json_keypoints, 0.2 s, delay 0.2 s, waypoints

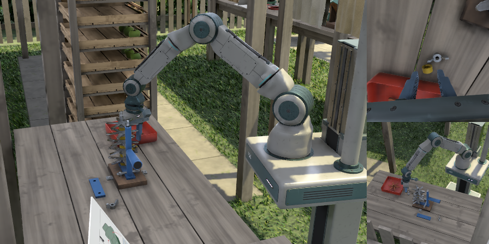R 556 -326 50, 4 -7 -100, 85 53 0, 36. Camera 668 1321 791, -17 -91 -38, -98 18 1
{"arm": {"points": [551.6, -317.9, 169.5, 532.6, -340.6, 49.9, 579.7, -311.0, 49.7]}}

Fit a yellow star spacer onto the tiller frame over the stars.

{"arm": {"points": [550.8, -316.9, 166.4, 533.1, -340.9, 46.9, 579.9, -310.9, 46.8]}}
